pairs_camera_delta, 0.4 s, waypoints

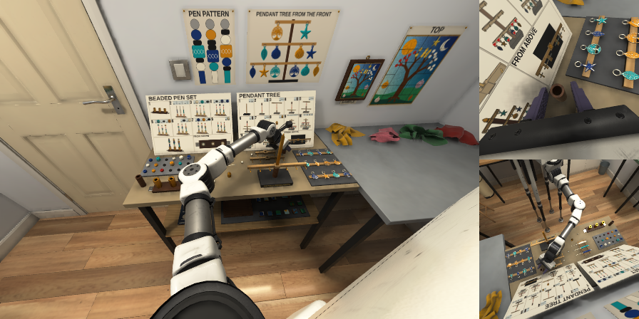R 241 -68 844, 58 27 77, 57 54 -62, 44. Base. Camera 543, 0 -75 -66

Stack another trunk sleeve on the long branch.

position x=+1 y=+1 z=+2 rotation rx=+0.1 ry=-0.1 rz=+0.0 grip=-40
